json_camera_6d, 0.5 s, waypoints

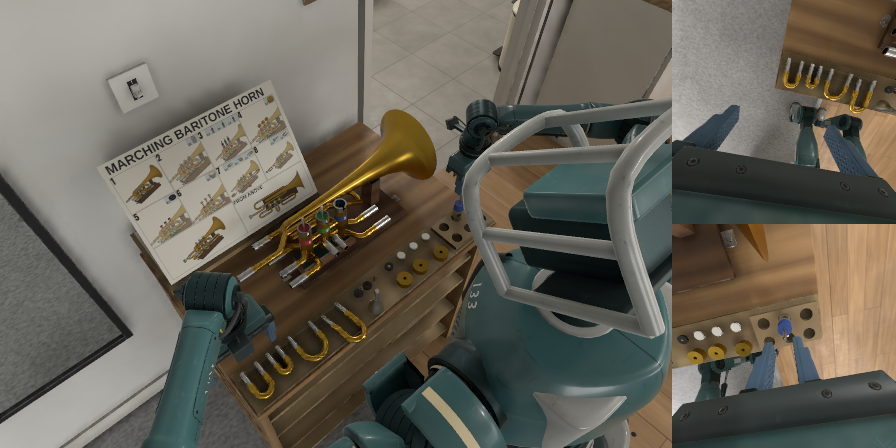R 307 -90 1188, 3 61 79, 76 -53 37, 24. L -160 220 831, 3 60 80, 77 -53 36, 110. Base. Camera 1037, -3 -60 -80
{"right": {"position": [0.307, -0.090, 1.188], "rotation": [-0.644, -0.594, 0.482, 0.764, -0.528, 0.371], "gripper": 0.024}, "left": {"position": [-0.160, 0.220, 0.831], "rotation": [-0.640, -0.605, 0.474, 0.768, -0.527, 0.364], "gripper": 0.110}, "base": [0.000, 0.000, 0.000]}

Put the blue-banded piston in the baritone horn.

{"right": {"position": [0.309, -0.062, 1.226], "rotation": [-0.655, -0.585, 0.478, 0.755, -0.536, 0.378], "gripper": 0.024}, "left": {"position": [-0.160, 0.220, 0.831], "rotation": [-0.640, -0.600, 0.480, 0.768, -0.524, 0.367], "gripper": 0.110}, "base": [0.000, 0.000, 0.000]}
